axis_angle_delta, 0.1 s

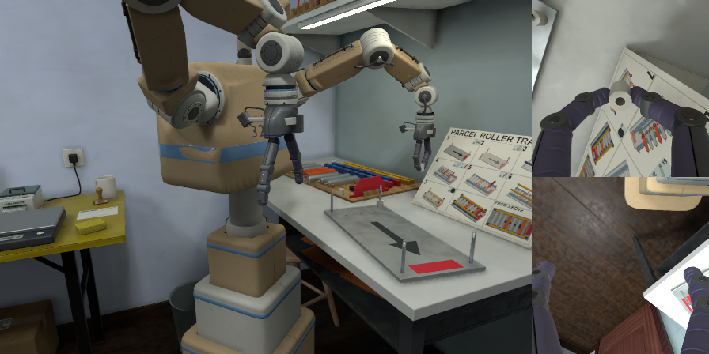R 270 -277 245, 0 0 -100, 0 100 0, 126, tips 0 -74 146, 0 74 147. L 428 460 145, 0 1 -100, 29 96 1, 15, tips 0 16 145, 0 -16 146. Base. Camera 567 -856 428, -48 84 -24, 87 49 -3

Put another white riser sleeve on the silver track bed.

right rotation: 0.99 0.08 0.07 0.1; index: 0.0 0.0 0.0
left position: 2.1 -4.7 0.0; rotation: -0.25 -0.74 0.62 0.8; gripper: 0.0; thumb: 0.0 -0.8 -0.3; index: 0.0 1.2 -0.5
base: 0.0 0.0 0.0
